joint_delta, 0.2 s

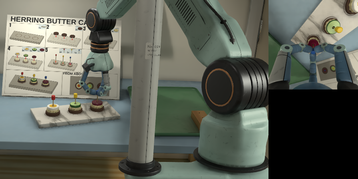R joints -30 41 83 -4 51 -1, 475 289 68, -4 0 -100, 84 55 -3, 7, tips 0 -12 132, 10 6 131, -10 5 132. Torso joints 270. Base. Camera -916 326 604, 93 -11 -34, -9 -99 7

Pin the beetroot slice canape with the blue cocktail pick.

R500503501500496500493t500504497i495497497m505497497
